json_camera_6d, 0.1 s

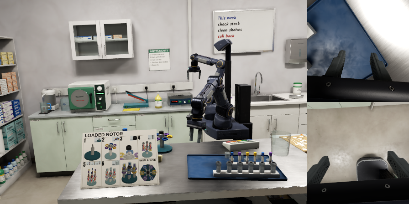R 422 -253 2612, 3 89 45, 100 -6 6, 110. L 252 230 1511, -7 99 8, -68 -11 72, 46. Base. Camera 690, -4 -98 -19
{"right": {"position": [0.422, -0.253, 2.612], "rotation": [-0.078, -0.450, 0.890, 0.997, -0.060, 0.057], "gripper": 0.110}, "left": {"position": [0.252, 0.230, 1.511], "rotation": [-0.725, 0.004, -0.688, -0.685, -0.107, 0.721], "gripper": 0.046}, "base": [0.000, 0.000, 0.000]}

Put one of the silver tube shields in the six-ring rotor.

{"right": {"position": [0.422, -0.253, 2.612], "rotation": [-0.077, -0.451, 0.889, 0.997, -0.059, 0.057], "gripper": 0.110}, "left": {"position": [0.285, 0.243, 1.467], "rotation": [-0.609, -0.006, -0.793, -0.790, -0.080, 0.608], "gripper": 0.046}, "base": [0.000, 0.000, 0.000]}
